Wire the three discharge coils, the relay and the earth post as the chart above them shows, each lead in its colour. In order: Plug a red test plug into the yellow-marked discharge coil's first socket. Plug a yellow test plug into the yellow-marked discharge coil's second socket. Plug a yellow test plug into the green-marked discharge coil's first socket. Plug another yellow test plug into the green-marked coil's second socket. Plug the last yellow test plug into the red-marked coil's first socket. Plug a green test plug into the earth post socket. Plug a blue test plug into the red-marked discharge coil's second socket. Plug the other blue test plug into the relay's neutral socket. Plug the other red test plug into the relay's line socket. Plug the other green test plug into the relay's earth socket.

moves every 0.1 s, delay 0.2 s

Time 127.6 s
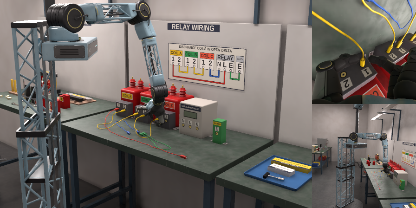C514 R496670849487579560437447557023t500476658i530624657m500522660r470623658e475504825

R504475468497487497500
R506476461495482496500e497480500
R509482457494477494500e497488501
R511488456494474493500e497496502
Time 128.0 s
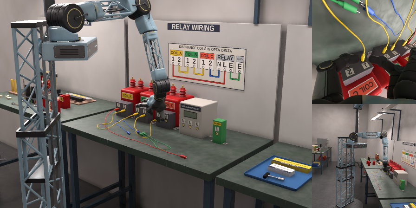C514 R497661836481582554426452547023t500476658i530625657m500522660r470624657e475496824

R513494454494473492500e498502502
R513498454495472492500e496506504
R513499455496472491500
R513500455496472491500
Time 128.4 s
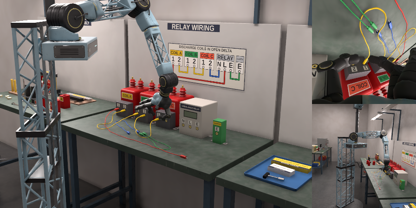C514 R501658817473588539409464519023t500476658i530625657m500522660r470624657e474495825

R513501454497472491500
R512502454498472490500
R512504454499473490500
R512506455500473490500e504513498
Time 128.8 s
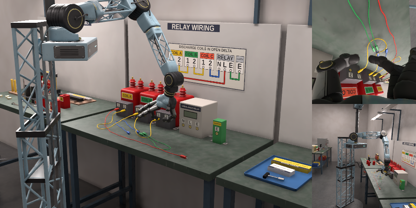C514 R507658799473593525404477482023t500476658i530625657m500522660r470624657e475498824

R512511457501475491500e508518495
R511516462501478492500
R509518470501483494500
R505519479501488495500
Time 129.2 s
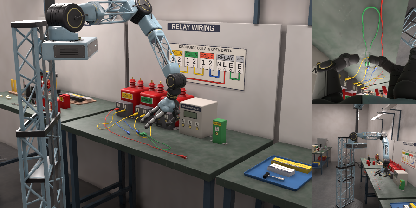C514 R511661783476595519413488452023t500476658i530625657m500522660r470624657e477503823

R503514489501493497500
R501510496
R501504499
hold
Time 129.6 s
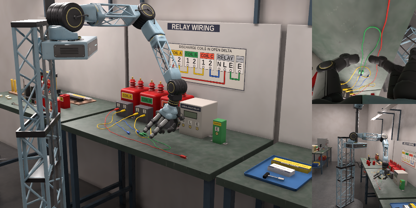C514 R513668775479596517422493438023t500476658i530625657m500522660r470624657e482510819

hold
hold
R498505502
R497511504
R494519508
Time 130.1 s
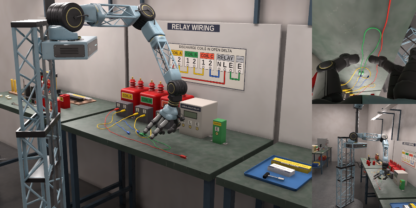C514 R513668775479596517421493439023t500476658i530625657m500522660r470624657e482510819

R493525510
R493528510499500500500
R495527506
R499520503500500499500
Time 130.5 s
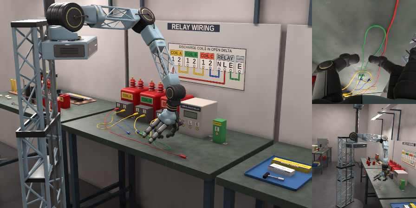C514 R511677779478596516421493439023t500476658i530625657m500522660r470624657e481515819

R499514500
R500508500
R500505500
hold
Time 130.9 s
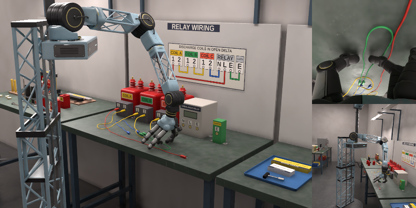C514 R510685780479596516421493439023t500476658i530625657m500522660r470624657e481522819

hold
hold
Rt500502501m500497500
Rt500503501m500495500
Rt500503501m500495500
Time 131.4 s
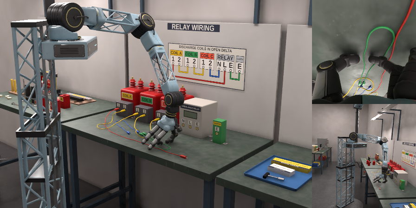C514 R510685780480597516421494439021t500477657i530625657m500521660r470624657e481523818

Rt500503501m500495500
Rt500503501m500495500
Rt500503501m500495500
Rt500503501m500495500
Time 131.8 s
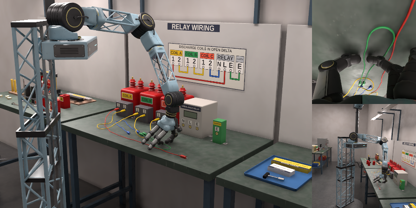C514 R510685780480597516421494439011t500481657i530625657m500515660r470624657e481523818

Rt500503501m500495500
Rt500503501m500495500
Rt500504500m500496500
Rt500504500m500497500
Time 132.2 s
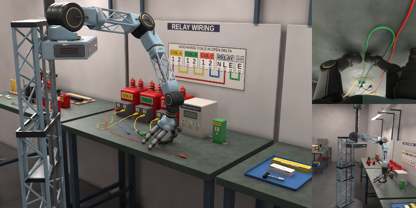C514 R510685780480597516421494439001t500484657i530625657m500509660r470624657e481523818

Rt500504500m500495500
Rt500504501
hold
R499502499t500501499m500496498r500500501
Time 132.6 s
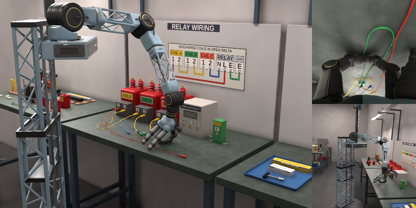C514 R510685780480597516421494439000t500487658i530625657m500507660r470624657e481523818

Rt500506496i500495505m500488493r500497503
Rt500510493i500493506m500482488r500493506
R500501499t500512493i500493506m500480487r500493506
R501499498499500501500i500490508r500492506
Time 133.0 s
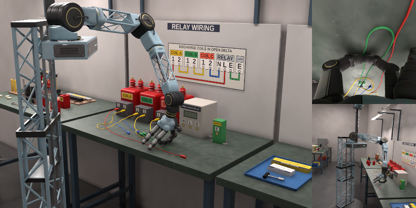C514 R510685780479597516421493439000t500488658i530623659m500506661r470623658e481523818

R504496497499499502500i500492506r500492506
R506491496499499503500i500493505m500480486r500492506
R510487494499499504500i500495503r500492505e502499498
R514485491498498505500t500509495i500496503m500484490r500492505e503499497
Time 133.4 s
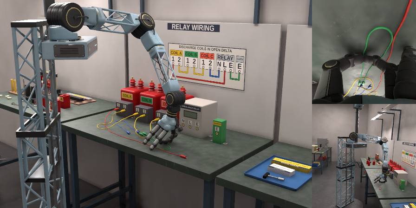C514 R511684779477596514422490438000t500488658i530611668m500506661r470612667e481522818

R519486487498498504500t500506497i500494503m500490494r500492505
R524489485499498503500i500495503r500492505
R527491482r500493504
R530493481500498502500i500496502m500489493r500496502
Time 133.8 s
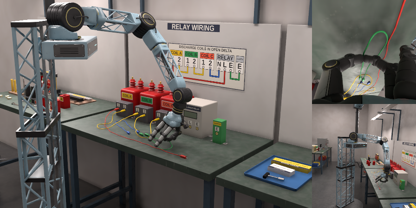C514 R519678774471595512424485437000t500488658i530604672m500506661r470602673e484522815

R532493479i500497501
R533495479500498501500i500497501r500498500
R534496478500498500500i500497501
R534499478500498500500i500495502r500497501
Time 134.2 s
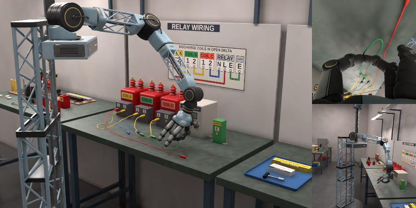C514 R531675766469594511426483435000t500488658i530600674m500506661r470598675e491525807

R536501477500498500500i500495502
R537504477
R538504476501498500500e516519468
R537505476t500507496
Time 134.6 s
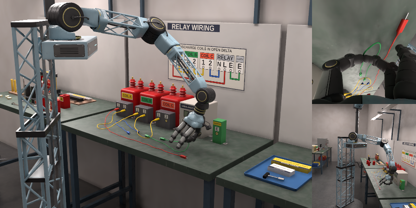C514 R546675757468594510428482433000t500488658i530595676m500506661r470595676e498530796

R538505475501498500500t500508495m500487491
R538505475t500509494m500485490
R535505477500498500500t500508495m500486491r500499500
R531504480t500509494m500485490
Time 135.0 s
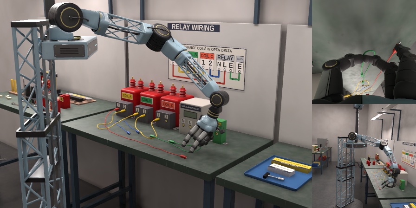C514 R561678747466594510430482431000t500488658i530595676m500506661r470595676e505539780

R525503484t500510494m500483489
R518502489501500499500m500484489
R509501494t500506496i500498501m500489493
R504500498i500499501
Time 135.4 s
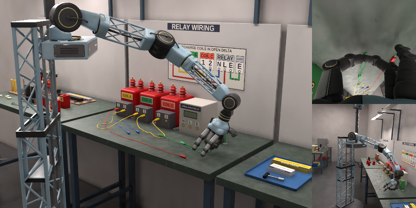C514 R572679741465593509431482430000t500488658i530595676m500506661r470594676e508546765

hold
hold
R499500499r500501500
Ri500500499
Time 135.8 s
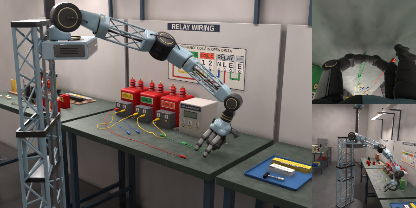C514 R573679740466594510431482430000t500488658i530594677m500506661r470594676e508546764

hold
hold
Ri500501500
hold
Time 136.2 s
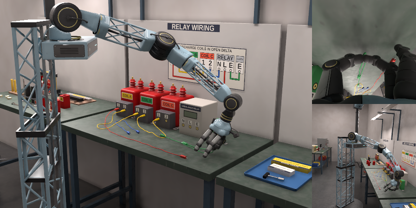C514 R573679740466594510431482430000t500488658i530594676m500506661r470595676e508546764

R500498498500499500500
R500495496
R499489492499499499500
R498483488499498499500
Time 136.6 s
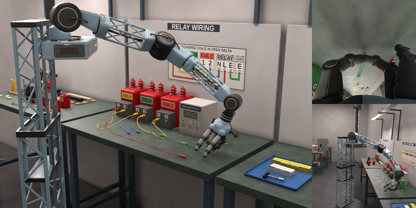C514 R573679740466594510432483429000t500488658i530595676m500506661r470595676e508546764

R497478483499497499500
R497475480499497500500
R497474478499497499500
R497475478499497499500
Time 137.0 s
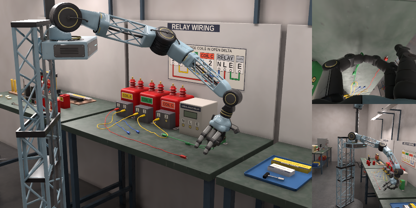C514 R572672734467594508434483427000t500488658i530595676m500506661r470595676e509540768

R497482480499497499500
R498491481499497500500
R499505481499497500500
R501516482500497500500
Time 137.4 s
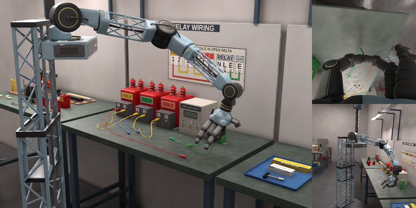C514 R571663725469595505437483424000t500488658i530595676m500506661r470595676e510531769

R502524483500497499500
R502526484
R502526485500498499500t500507496
R502523487m500488492
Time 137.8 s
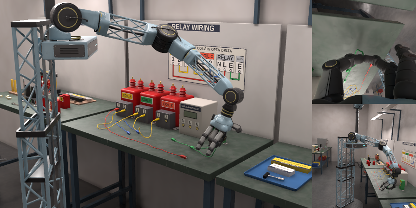C514 R572671717469595504439483422000t500488658i530595676m500506661r470595676e511538762

R501518489500499498500m500489493
R501511493500499498500
R500505496
R500502499
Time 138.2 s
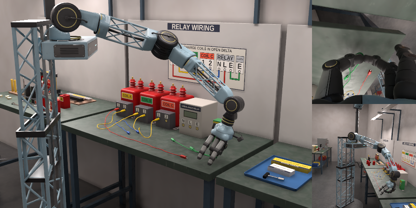C514 R572679713470595503441484421000t500488658i530595676m500506661r470595676e511544756

hold
hold
hold
Rt500506496i500501499m500490493r500501500
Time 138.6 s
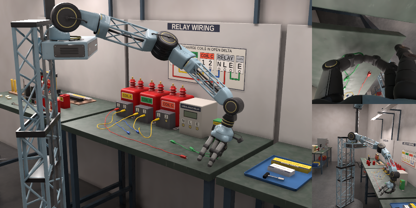C514 R572679713470595503441484421000t500488658i530595676m500506661r470595676e511545756

Rt500501498i500510495m500498496r500510495
Rt500493499i500517491m500509498r500517491
Rt500489500i500522486m500515499r500521487
Rt500489501i500519487m500514500r500517488
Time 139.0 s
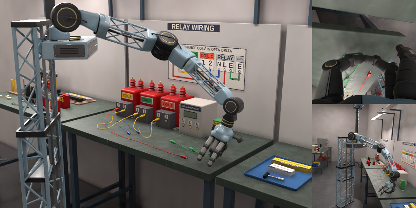C514 R572679713470595503441484421000t500487657i530604672m500508660r470604672e511545756

Rt500494500i500514489r500513490
Rt500497500m500503500r500508493
hold
Rr500501499
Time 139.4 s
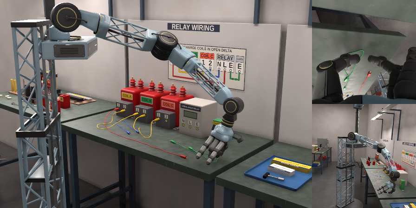C514 R572679713470595503441484421021t500477658i530622659m500521660r470622659e511545756

Rr500505496
R500498500r500505496
R500493500r500502498
R499485502
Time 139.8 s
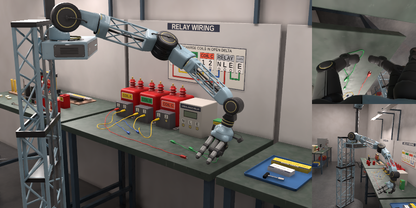C514 R572679713470595503441484421022t500476658i530624657m500521660r470624658e511545756

R495476508500502500500r500501499
R489470516501503501500
R483466526502505501500
R476467534502506501500
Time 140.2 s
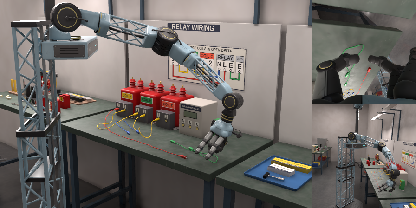C514 R571672715471596504439485422022t500476658i530624657m500521660r470623659e511540760

R471473543502508501500
R467481549503509501500
R464489553504510501500e484475541
R463495554504510501500e482479539
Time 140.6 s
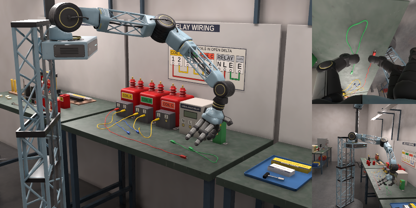C514 R559659732472595511431488429022t500476658i530624657m500521660r470623658e508521781

R463499554503510501500e481482537
R463501554503510501500e480483535
R463504554504510501500
R465507552504510500500
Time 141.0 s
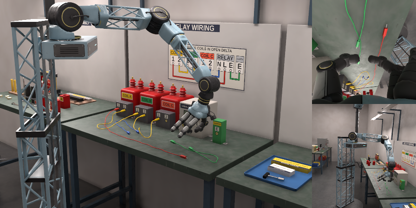C514 R544658754474595519421491439022t500476658i530624657m500521660r470624658e499513797

R468512547503509500500
R472516541503508500500
R479517531502506500500
R486515521502504500500
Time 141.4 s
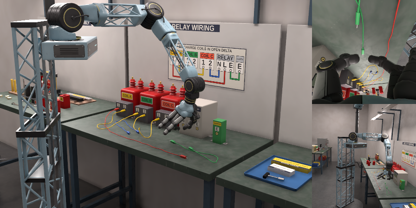C514 R532662772477594526414493449022t500476658i530624657m500521660r470624658e494509805

R492512511
R497508504
R499504500
hold
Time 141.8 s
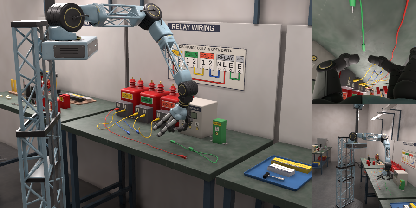C514 R527668780479593529412494453022t500476658i530624657m500521660r470624658e491511809

hold
R500500500
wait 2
R499505501500499500500e498507502
R497511503500498500500
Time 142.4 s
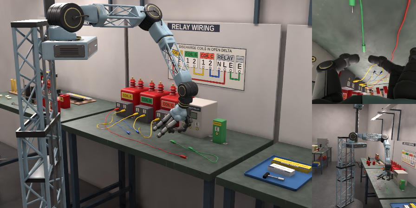C514 R527668780479593529412494453022t500476658i530624657m500521660r470624658e491511808

R495521506500496500500
R495528508500495500500
R495530507500495500500
R497527505
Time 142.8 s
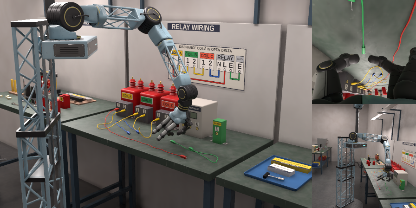C514 R525676782477593528414494449022t500476658i530624657m500521660r470624658e490518809

R498520502500499499500
R499514501
R500507500
R500505500
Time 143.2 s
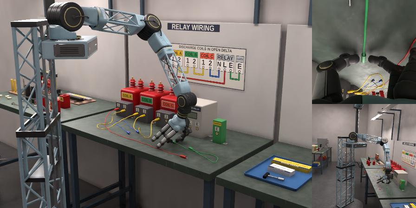C514 R524685784476593527416494446022t500476658i530625656m500521660r470624658e490525808

hold
Ri500498502
hold
Rt500499502i500497503
Rt500500502m500499500r500501499
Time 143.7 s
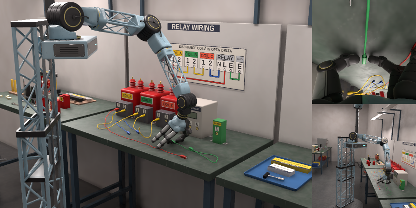C514 R524685784476593526416494446021t500477657i530626655m500521660r470624658e490526808

R499504499t500503501i500498502m500495500
R499505499t500504501
R498506499m500495500
Rm500495500
Rt500502501m500495500
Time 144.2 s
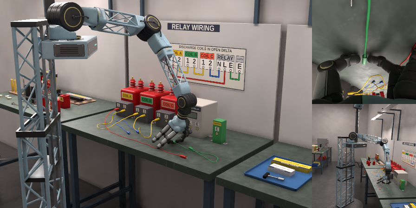C514 R525685784476594526416494446014t500480656i530627655m500517660r470623659e490526808

Rm500495500
Rt500501500i500496503m500494497
Rt500510495i500493506m500481488r500499501
Rt500518490m500470478r500495504
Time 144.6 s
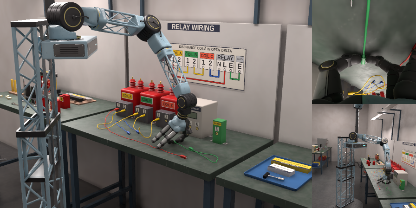C514 R525685784476594526416494446008t500481656i530627655m500513660r470623659e489526808

Rt500520489m500468476r500491507
Rt500520489i500493506r500492507
Rt500521488m500467475r500492506
Ri500493506r500492505
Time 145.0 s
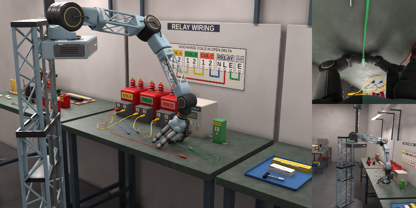C514 R525686784476594526416494446006t500482656i530627655m500512659r470616664e489526808

Rr500495503
hold
hold
R499502499
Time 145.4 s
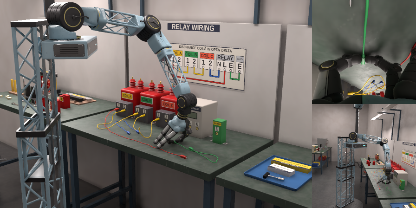C514 R525685784476594526416494446006t500482656i530626655m500512660r470603673e489526808

R499499499
R500491499501501500500t500522487i500493506m500466473
R502481498500503501500i500493506
R506468496499506502500t500521487i500492506m500467474r500505497e500476504
R509459493498510505500t500518490i500492506m500471479r500503498e501473503
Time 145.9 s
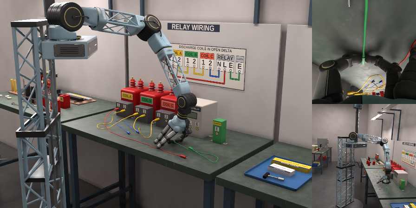C514 R524683784476593527415493447005t500483657i530621660m500512661r470602674e490523809

R514454489497516507500t500515492i500492506m500475483r500501499
R518455486496521510500t500514492i500492505m500476484r500502499
R521461483497524511500t500516490i500492505m500473481r500504497
R522471482498525512500t500518489i500492505m500470478r500506496
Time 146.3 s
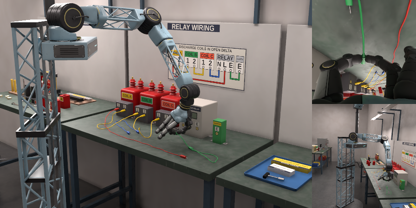C514 R528669781475593527409487460005t500483657i530613666m500512661r470602674e490514809

R523482482499525513500t500520487i500492505m500467475r500505496
R523491483500526513500t500522485i500492504m500465471r500506496
R522499482501526512500i500491504
R522502482502526512500
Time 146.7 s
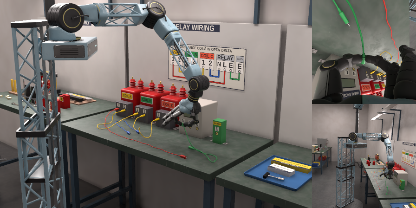C514 R537656775470590533405471494005t500484658i530603672m500512661r470601674e497508800

R523506482504526512500r500506496
R523511483505526511500
R523517484505526510500
R522520486505524509500
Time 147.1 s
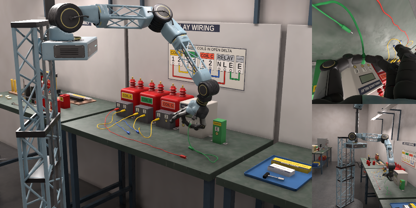C514 R546656768470583546415454527005t500484658i530595676m500512661r470602674e506513785

R521522493505520507500
R521523499505515504500
R519520506503509502500
R514517509502505500500
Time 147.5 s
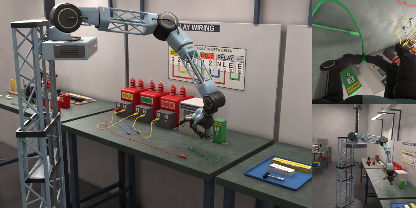C514 R557665763477575562438440550005t500484658i530595676m500512661r470602674e513525765

R510511510
R506508507500501499500t500520487i500499501m500467475
Rr500505497
Rt500516490i500495502m500472480r500503498
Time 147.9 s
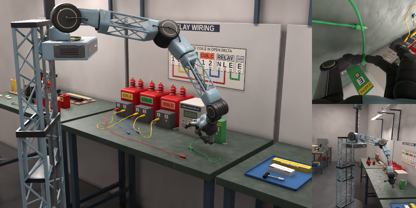C514 R562671767481573565442438552005t500484658i530594676m500512661r470602674e513531762

Rt500513492i500493503m500476484r500501499
Rt500510494i500496502m500481488r500501499
R500500501i500501500r500504498
Ri500504498r500507496
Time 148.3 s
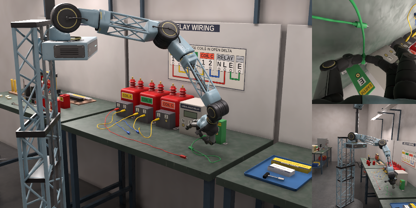C514 R563672767481574565442438553005t500483658i530589678m500512661r470601675e513531762

hold
hold
R503500501
R507500503i500502499r500501499
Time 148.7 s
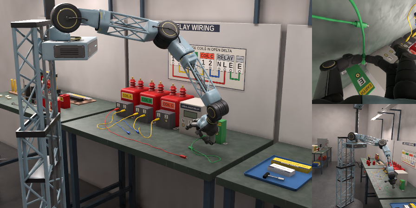C514 R563672767481574565442438553005t500483658i530592677m500512661r470606672e513531762

R513501505500499500500
R518501507
R521501509
R521500509
